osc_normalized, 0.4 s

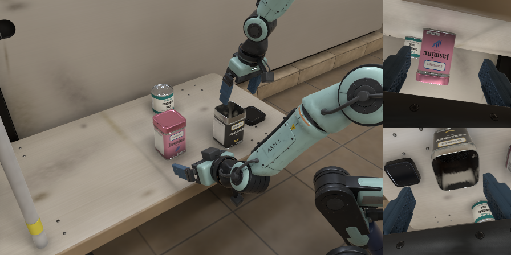R 407 -389 417, 16 -17 -97, 72 70 0, 94. L 505 -196 314, 63 -63 -45, 71 70 0, 94. Camera 399 497 942, 13 -79 -59, -99 -16 0

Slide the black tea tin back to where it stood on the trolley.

[0.023, 0.021, -0.019, -0.020, -0.013, 0.007, -1.00, 0.000, 0.001, 0.000, 0.000, 0.000, 0.000, -1.00]
